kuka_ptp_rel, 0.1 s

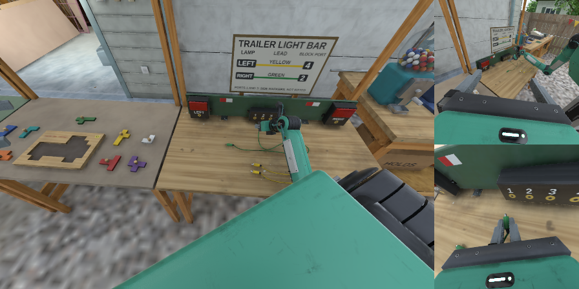R joints 1 21 27 104 -143 69 -7, 574 -529 59, 74 1 -67, -15 -97 -18, 12. L joints 40 44 -7 105 -61 81 -45, 554 240 432, 9 -97 -23, -99 -8 -9, 110. Torso joints 637. Base. Camera 122 -36 663, 56 -30 -77, -47 -88 0

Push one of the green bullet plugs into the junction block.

R: PTP_REL {A1 0.80, A2 -0.92, A3 0.52, A4 -0.17, A5 -3.33, A6 0.07, A7 3.29}
R: GRIP(0.1)
